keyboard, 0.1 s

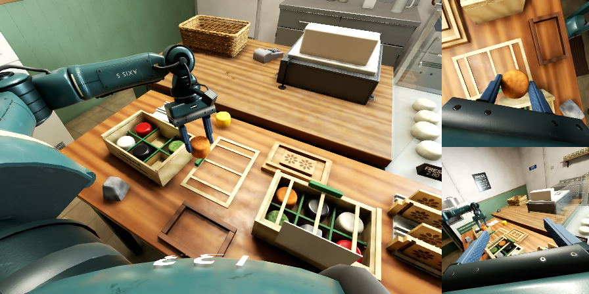R 472 190 51, -36 7 93, 93 5 36, 110. L -57 399 401, 18 94 -28, -85 0 -53, 52. Base. Head 30 46. Camera 1399, 0 72 70, 100 0 0

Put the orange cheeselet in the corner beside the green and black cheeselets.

L> a24 f2 w5 e4 x3
